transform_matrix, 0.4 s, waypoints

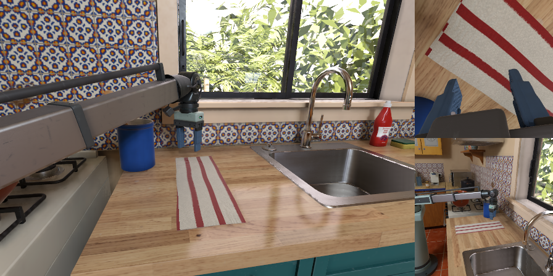R 830 -623 75, 0 0 -100, -65 -76 0, 60. Camera 139 -561 292, 95 -18 -26, -18 -98 2
matrix: 0.760 -0.650 -0.002 0.830 -0.650 -0.760 -0.001 -0.623 -0.001 0.002 -1.000 0.075; gripper: 0.060

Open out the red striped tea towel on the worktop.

matrix: 0.992 -0.123 0.001 0.739 -0.123 -0.992 -0.002 -0.604 0.001 0.001 -1.000 0.061
